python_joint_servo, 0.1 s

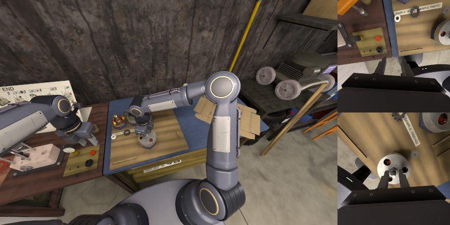R joints -8 43 37 98 -44 68 4, 413 4 103, 0 0 -100, 87 -50 0, 27. L joints -15 5 -11 107 -20 71 -2, 379 250 196, 0 0 -100, -24 -97 0, 40. Torso joints 504. Base. Camera 48 -20 666, 65 -18 -74, -27 -96 0
right.servo_j([-0.135, 0.753, 0.645, 1.717, -0.762, 1.179, 0.078])
right.gripper.move(0.027)
left.servo_j([-0.262, 0.091, -0.186, 1.868, -0.349, 1.233, -0.040])
left.gripper.move(0.040)
torso.move(0.504)
base.move(0.000, 0.000, 0.000)

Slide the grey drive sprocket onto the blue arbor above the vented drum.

right.servo_j([-0.114, 0.683, 0.663, 1.713, -0.712, 1.228, 0.064])
right.gripper.move(0.038)
left.servo_j([-0.271, 0.201, -0.180, 1.844, -0.338, 1.158, 0.050])
